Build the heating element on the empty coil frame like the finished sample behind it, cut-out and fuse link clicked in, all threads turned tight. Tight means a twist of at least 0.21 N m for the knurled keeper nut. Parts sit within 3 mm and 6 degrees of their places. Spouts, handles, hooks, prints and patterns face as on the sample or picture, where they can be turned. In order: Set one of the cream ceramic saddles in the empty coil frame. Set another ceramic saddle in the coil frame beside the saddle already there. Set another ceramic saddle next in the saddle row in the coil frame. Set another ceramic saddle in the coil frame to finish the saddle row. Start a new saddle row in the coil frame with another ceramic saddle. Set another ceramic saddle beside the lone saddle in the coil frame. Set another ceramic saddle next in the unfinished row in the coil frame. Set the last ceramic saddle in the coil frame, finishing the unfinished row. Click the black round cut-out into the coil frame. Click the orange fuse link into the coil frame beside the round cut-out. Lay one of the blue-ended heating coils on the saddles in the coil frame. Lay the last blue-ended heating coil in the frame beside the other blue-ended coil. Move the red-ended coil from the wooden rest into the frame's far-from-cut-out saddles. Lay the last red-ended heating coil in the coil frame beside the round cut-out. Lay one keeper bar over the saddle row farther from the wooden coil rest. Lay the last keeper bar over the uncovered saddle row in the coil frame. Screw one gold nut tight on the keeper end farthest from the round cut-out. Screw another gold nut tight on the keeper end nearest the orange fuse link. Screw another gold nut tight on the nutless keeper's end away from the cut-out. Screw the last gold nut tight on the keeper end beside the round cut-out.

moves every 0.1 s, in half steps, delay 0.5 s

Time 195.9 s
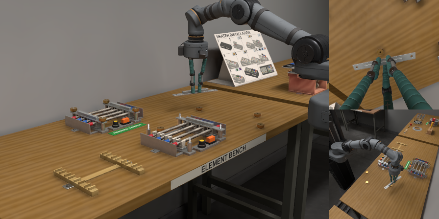C517 R530602642500600500438500421020e571519600

R465500383500540500500
R467498385500540500500e479484414
R467498385500540500500
R465500383500540500500
R465500385500540500500
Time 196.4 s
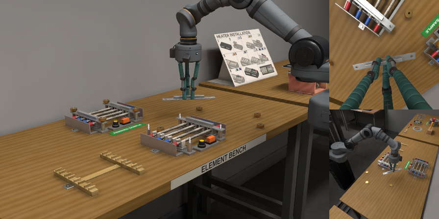C517 R520602611500600501414500449020e565507578

R465498385500540500500
R465498385500540500500
R466500387500540500500
R468502395498536501500
R474506418499528502500
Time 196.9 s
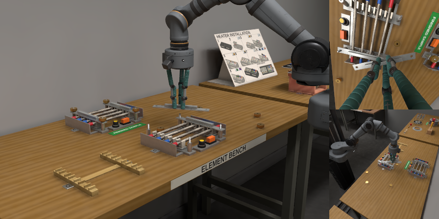C517 R510602579500600501401500484020e560504555

R483514443501520502500
R490520472500512500500
R498522492
R501514502
R501504502
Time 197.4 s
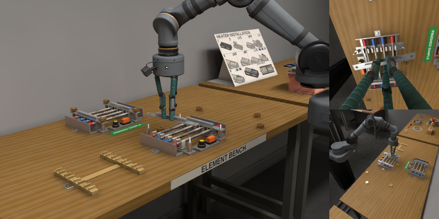C517 R502603550500600501402500518020e555506538

hold
hold
hold
R500502500
R498504501501502498500
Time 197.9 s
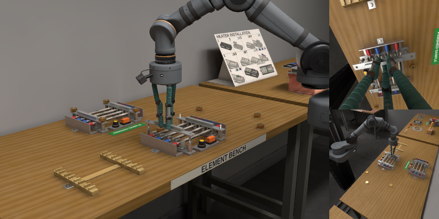C517 R500607547500600501403500523020e553508535

R497508503
R499510502
R500510500
R500508500
R500510500
R500510500
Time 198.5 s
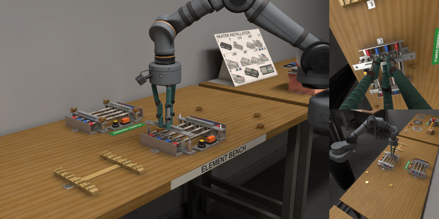C517 R500608547501600502403501524020e552509535

R500510500
R500510500
R500510500
R500508500
R500506500
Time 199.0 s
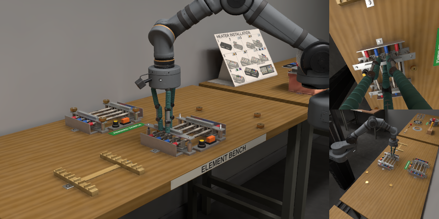C517 R500611547501600502403501524020e551511536

hold
hold
hold
R500500500500500500511
R500498500
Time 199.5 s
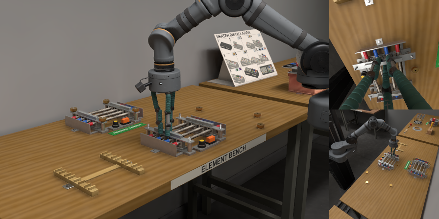C517 R500613547501600502403500524020e550512536

hold
hold
hold
hold
hold
R500474500
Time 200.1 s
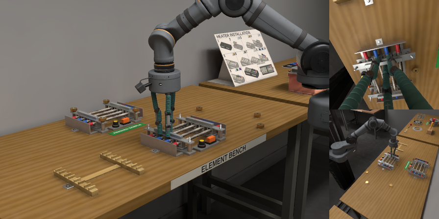C517 R500613547501600502403500524031e550512536

R500452508500492500500
R495456543498462501500
R489476582498428499500
R483492608498408499500
R483500614496400499500
R485506607496402501500
R487514597497414503500
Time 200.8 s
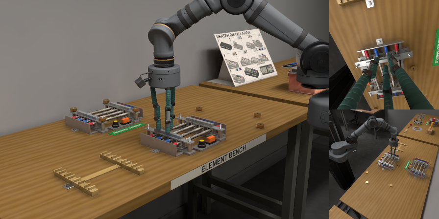C517 R500606548501600502402500518031e552509538

R490534563498442501500
R495552528500472500500
R497550505501490502500
R498534501
R500516500
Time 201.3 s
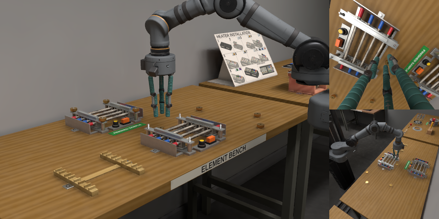C517 R496605577500600500422500438031e549518560

R501506502
hold
hold
hold
R500516500500500500510
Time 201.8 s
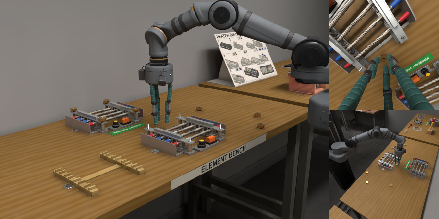C517 R495616583500600500436500423031e547523564

R500530500
R500532500
R500524500
R500512500
R500504500
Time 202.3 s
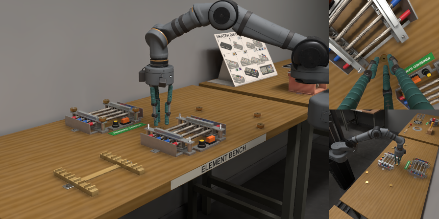C517 R495617583500600500436500423032e547524564

hold
hold
R500500500502500499460
hold
R500500500500500500500
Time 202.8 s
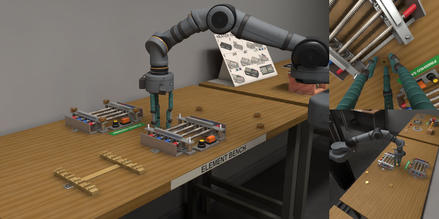C517 R495623583500600500436500423041e546527564

hold
hold
hold
hold
hold
hold
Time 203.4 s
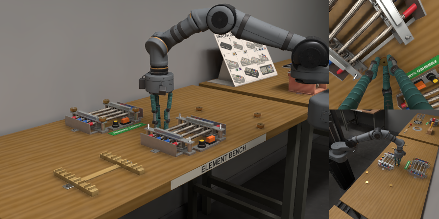C517 R495623583500600500436500423026e546527564

hold
R500476500
R500448500
R504422499500492500500
R506414500500480500500
R512436505499454498500
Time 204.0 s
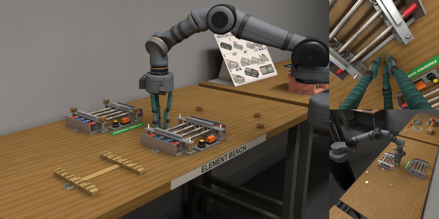C517 R495623583500600500436500423025e546527564

R519468507499430498500
R522490513500414500500
R524498512500406500500
R526500512500402500500
R524500512499402498500
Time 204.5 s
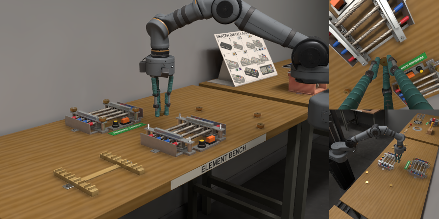C517 R496605583499600500450500413025e550517564

R524500512499402498500
R524500512500402500500
R526500512500402500500
R526500512500402500500
R524500512500406500500
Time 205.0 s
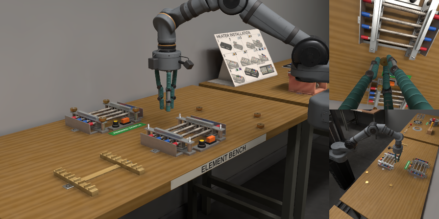C517 R503604587499600501535501406025e556511567

R522500513500410500500
R519500509500424500500
R514504507502442499500
R509512504502466499500
R502518501500486500500
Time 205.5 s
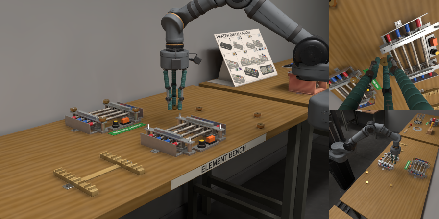C517 R509604590499600501596501471025e561507571

R500514500e493502496
hold
hold
hold
hold
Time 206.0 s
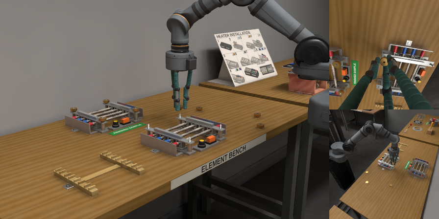C517 R513606592499600501599501516025e563506573

hold
hold
R502504499499498498500
R502508501
R501510502498500499500
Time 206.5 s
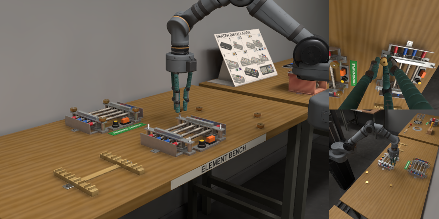C517 R513607592499600501599501516025e563506572

R500510500
R500508500
R500508500
R500508500
R500508500
R500508500
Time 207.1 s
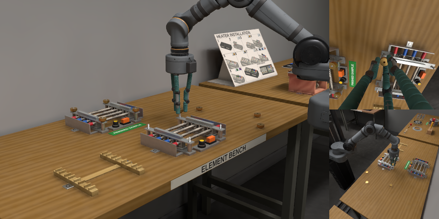C517 R513609592500600500599500517025e562508573

R500508500
R500506500
hold
hold
R502500499500522500504
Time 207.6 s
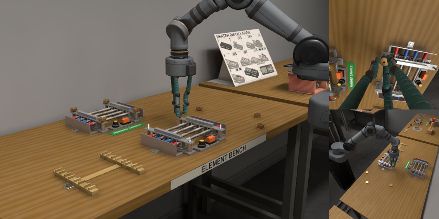C517 R513611592500600500599500517025e561509573

R502500499500548500500
R502500499499576498500
R502500499499596498500
R502500499501606498500
R502500499499608498500
